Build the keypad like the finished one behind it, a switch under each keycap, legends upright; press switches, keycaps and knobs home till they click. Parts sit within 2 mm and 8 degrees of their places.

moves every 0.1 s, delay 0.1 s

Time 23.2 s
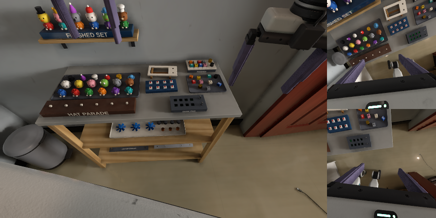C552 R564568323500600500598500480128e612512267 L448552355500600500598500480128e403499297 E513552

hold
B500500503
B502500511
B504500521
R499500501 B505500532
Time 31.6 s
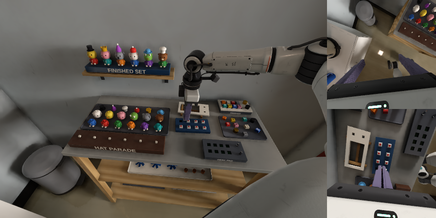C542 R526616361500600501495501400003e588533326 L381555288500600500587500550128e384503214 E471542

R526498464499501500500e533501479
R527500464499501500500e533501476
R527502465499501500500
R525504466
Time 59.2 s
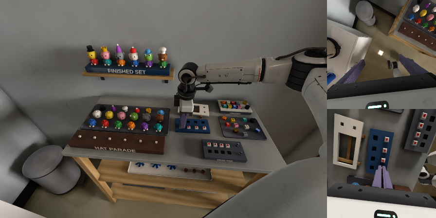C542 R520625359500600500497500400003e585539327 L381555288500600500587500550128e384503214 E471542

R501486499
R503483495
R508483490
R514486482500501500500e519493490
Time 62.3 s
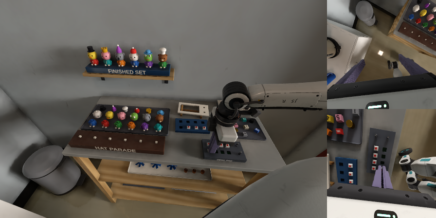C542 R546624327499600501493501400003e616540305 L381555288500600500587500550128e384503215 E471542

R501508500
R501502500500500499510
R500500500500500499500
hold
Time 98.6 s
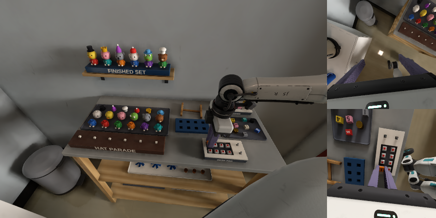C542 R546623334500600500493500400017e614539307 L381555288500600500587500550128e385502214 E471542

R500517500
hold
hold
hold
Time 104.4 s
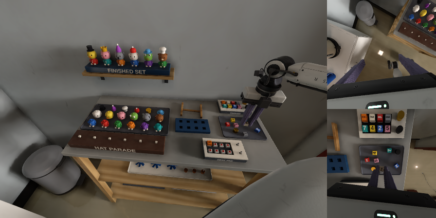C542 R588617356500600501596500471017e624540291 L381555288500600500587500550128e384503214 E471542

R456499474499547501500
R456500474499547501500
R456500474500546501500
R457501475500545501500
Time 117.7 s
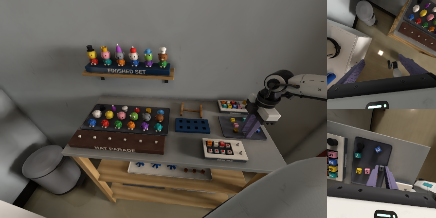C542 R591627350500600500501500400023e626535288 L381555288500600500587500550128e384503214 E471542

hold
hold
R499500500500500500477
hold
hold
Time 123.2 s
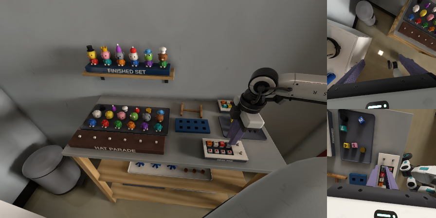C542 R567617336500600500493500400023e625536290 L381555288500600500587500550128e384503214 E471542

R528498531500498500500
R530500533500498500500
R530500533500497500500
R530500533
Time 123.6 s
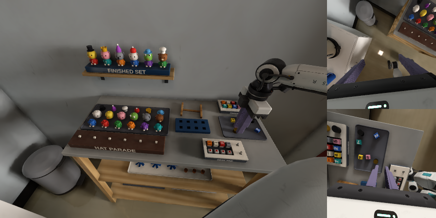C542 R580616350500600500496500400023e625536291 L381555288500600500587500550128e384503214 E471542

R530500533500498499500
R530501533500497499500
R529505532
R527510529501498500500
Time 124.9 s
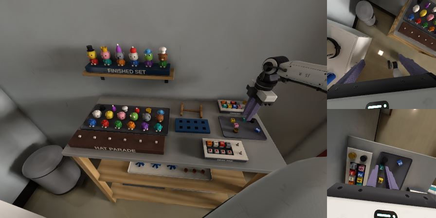C542 R600624373500600500502500400023e618541302 L381555288500600500587500550128e384503214 E471542

R500512500
R499511500
R499506500
hold
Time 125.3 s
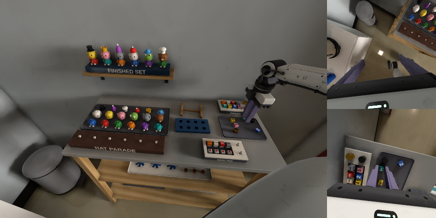C542 R600627373500600500501500400023e617542302 L381555288500600500587500550128e384503214 E471542

hold
R500500500500500500477
hold
hold
hold
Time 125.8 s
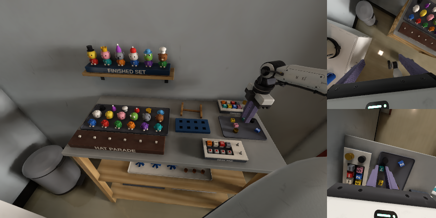C542 R600628373500600500501500400017e617542303 L381555288500600500587500550128e384503214 E471542

hold
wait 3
R500491500
R500483499501501500500
R495481495500505500500
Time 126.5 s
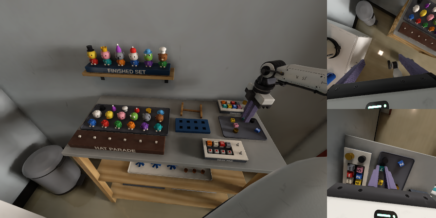C542 R600626373500600500501500400017e617542302 L381555288500600500587500550128e384503214 E471542

R487483489500511500500
R475485480500522500500
R463488470499531500500
R457493464499536501500
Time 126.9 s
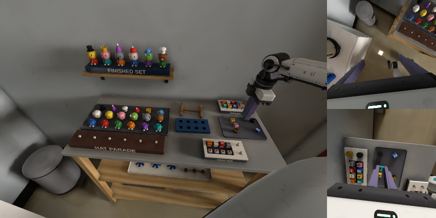C542 R596619370500600501488501401017e620539298 L381555288500600500587500550128e384503214 E471542

R455498462500539501500
R453501462499541501500
R453501461499541501500
R453501461499540501500
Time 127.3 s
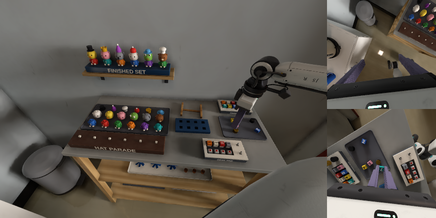C542 R574617352500600501431501428017e622538295 L381555288500600500587500550128e384503214 E471542

R454501462499540501500
R456502464499539501500
R460503467499535500500
R471503476499526500500
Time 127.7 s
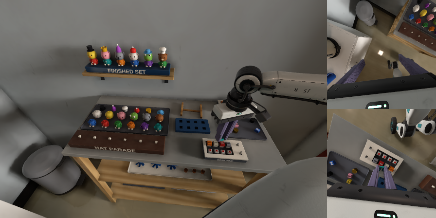C542 R554617334500600501402500480017e620540299 L381555288500600500587500550128e384503214 E471542

R482503486500516500500
R492504493500508501500
R498504498
R500503500
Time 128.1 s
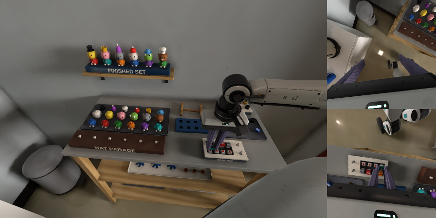C542 R545619326500600500400500507017e616543304 L381555288500600500587500550128e384503214 E471542

hold
hold
hold
R501503501
R501505501
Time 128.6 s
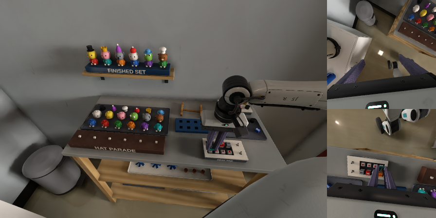C542 R545619326500600500400500508017e616543304 L381555288500600500587500550128e384503214 E471542

R501506501
R500506500
R500508500
R500509501
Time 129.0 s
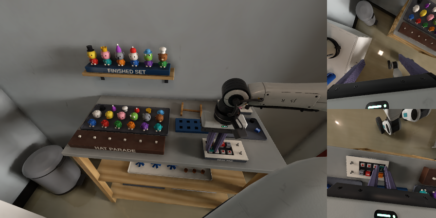C542 R545622327499600500400499508017e616543304 L381555288500600500587500550128e384503214 E471542

R500513500
R501516500
R501517500
hold
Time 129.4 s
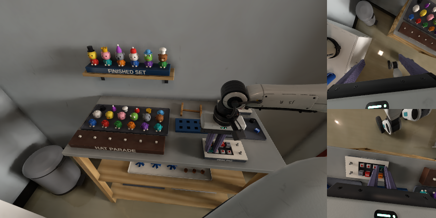C542 R545623327500600501400500508018e616544305 L381555288500600500587500550128e384503215 E471542

hold
R501507500
R501501500499499499510
R500500500499499499503
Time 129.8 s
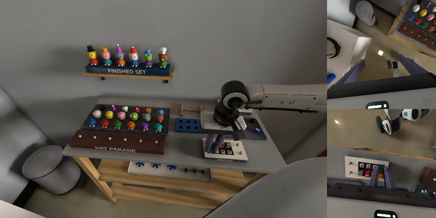C542 R545623327500600501400500508017e616544304 L381555288500600500587500550128e384503215 E471542

R500500500500500500500
hold
hold
hold
hold
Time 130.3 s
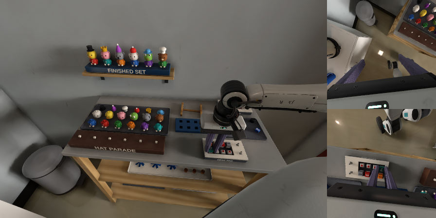C542 R545623327500600500400500507020e616544304 L381555288500600500587500550128e384503214 E471542

hold
R500491500
R501484500500499500503
R503487503500494500500
R506494507500487500500
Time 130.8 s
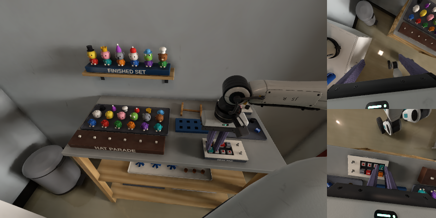C542 R546619327500600500400500505020e616543304 L381555288500600500587500550128e384503214 E471542

R512497514500474500500
R517497519500463500500
R520497522500457500500
R521498523500453500500
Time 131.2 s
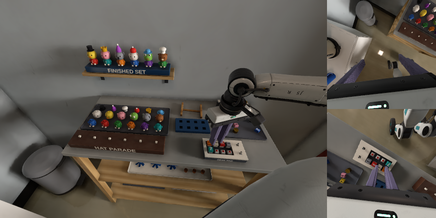C542 R551617334500600500408500462023e618541301 L381555288500600500587500550128e384503214 E471542

R521499524500452500500
R521500524500452500500
R521500524500452500500
R521500524501452500500
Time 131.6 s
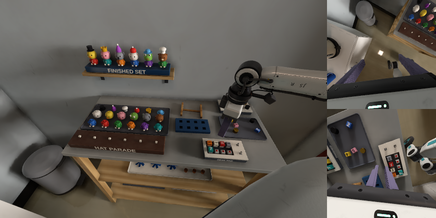C542 R561617345500600499457499410023e620540299 L381555288500600500587500550128e384503214 E471542

R522500524501452500500
R522500523500452499500
R521500523500451499500
R521500524501451500500
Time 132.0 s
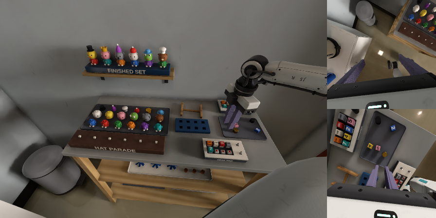C542 R570617355500600499529499404023e620540299 L381555288500600500587500550128e384503214 E471542

R521502524501452500500
R520505524500453500500
R520508523500454500500e494502508 Le500500501
R519510520501458499500
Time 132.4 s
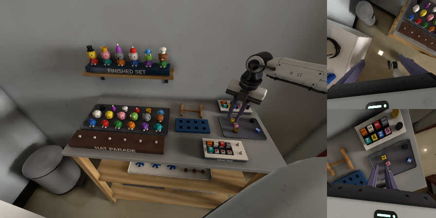C542 R579618366499600499585500448023e618542302 L381555288500600500587500550128e384503214 E471542

R513510515501469499500
R508511508500481499500
R504509505501491500500
R502506501
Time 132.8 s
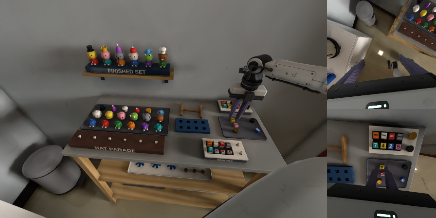C542 R584623372500600500599500486023e615543305 L381555288500600500587500550128e384503214 E471542

R500503500
hold
R500500500
hold
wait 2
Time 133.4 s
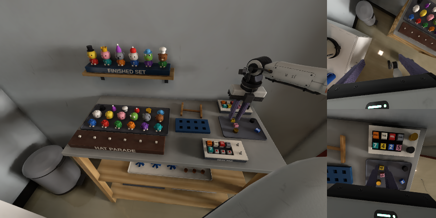C542 R585624372500600500599500487023e615543305 L381555288500600500587500550128e384503214 E471542

R500506500500501500500
R500512499
R500510499
R500506500
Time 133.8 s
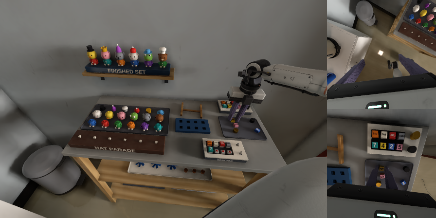C542 R585627372500600500599500486023e615543305 L381555288500600500587500550128e384503214 E471542

hold
hold
R500500500500500500477
hold
hold
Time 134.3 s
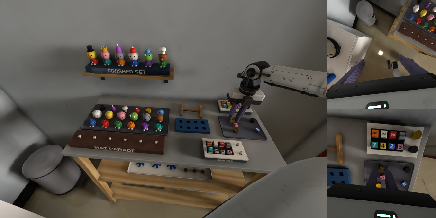C542 R585628372500600500599500486023e615544305 L381555288500600500587500550128e384503214 E471542

hold
hold
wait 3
R500492500
R499483499500501500500
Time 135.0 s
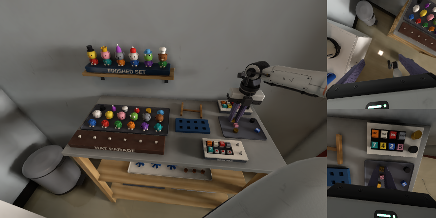C542 R585628372500600500599500486017e615544305 L381555288500600500587500550128e384503214 E471542

R496479494500506500500
R491480487499513500500
R481485475499524500500
R472490464500534500500
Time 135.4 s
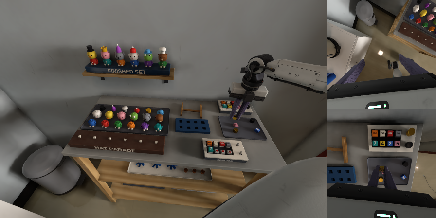C542 R583620369500600500597500476017e617542303 L381555288500600500587500550128e384503214 E471542

R468495457500540500500
R466499454499544501500
R465501453499545501500
R465501454499545501500
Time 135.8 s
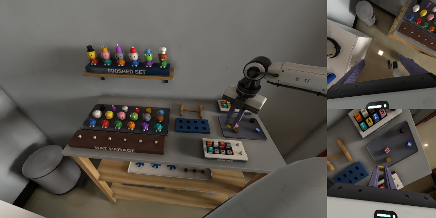C542 R569617351501600501567500426017e621539297 L381555288500600500587500550128e384503214 E471542

R466501456499543501500
R469502460499538501500
R477503470499528501500
R487504482500518501500
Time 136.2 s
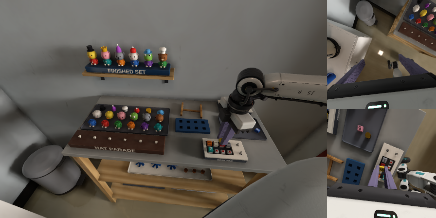C542 R555617331500600500510500400017e621539297 L381555288500600500587500550128e384503214 E471542

R494505492500509500500
R498505498
hold
R500501500
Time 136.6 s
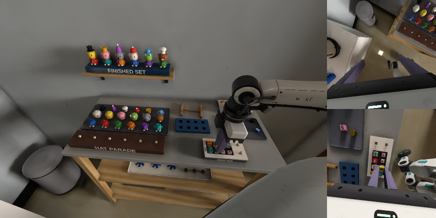C542 R552619326500600500493500400017e620540298 L381555288500600500587500550128e384503214 E471542

hold
hold
R500503500
R499506500
R499506500
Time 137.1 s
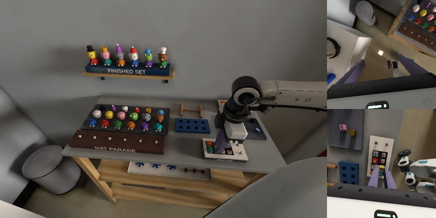C542 R552620326500600500493500400017e620540299 L381555288500600500587500550128e384503214 E471542

R500506500
R500508500
R500509500
R500513500
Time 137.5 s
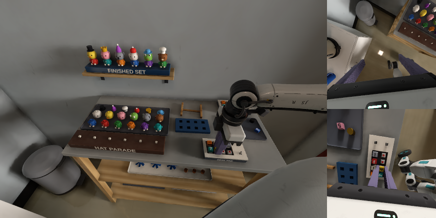C542 R551622326500600500493500400017e620540299 L381555288500600500587500550128e384503215 E471542

R500517500
R500517500
hold
R500515500
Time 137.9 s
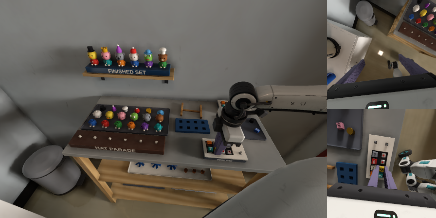C542 R551624327501600501493501400018e620541300 L381555288500600500587500550128e384503215 E471542

hold
R500514500
R500508500
R500502500499500500510
R500500500
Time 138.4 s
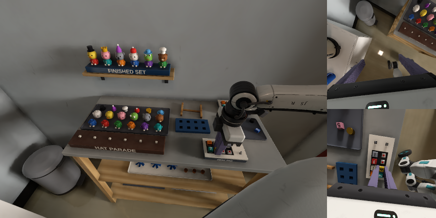C542 R551623326500600500493500400017e620540299 L381555288500600500587500550128e384503215 E471542

R500500500500500501503
hold
R500500503501500500500
hold
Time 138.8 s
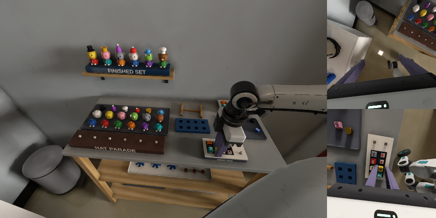C542 R551623325500600499493499400026e620540299 L381555288500600500587500550128e384503215 E471542

hold
hold
hold
hold
R500492500
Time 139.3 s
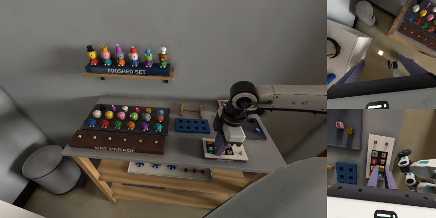C542 R551623326500600500493500400020e620540299 L381555288500600500587500550128e384503214 E471542

R501484501500501500503
R505486503500506500500
R511493506500513500500
R521496511500526500500
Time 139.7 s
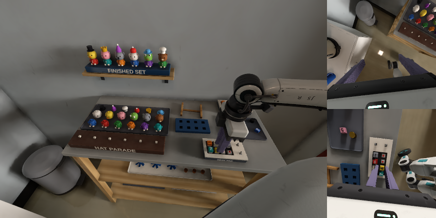C542 R553618327500600500486500401023e621539298 L381555288500600500587500550128e384503214 E471542

R531497516500538500500e511492481
R537498518500545500500e511494480
R539499520500548500500
R539499521500548500500
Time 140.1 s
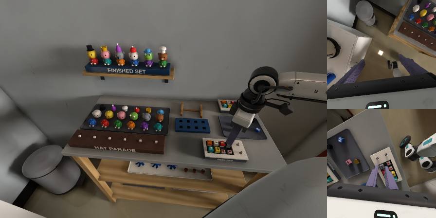C542 R567616334500600500433500426023e625536290 L381555288500600500587500550128e384503214 E471542

R540500520500548499500
R540500520500548499500
R540501520501548499500
R540501521501549500500e502500495
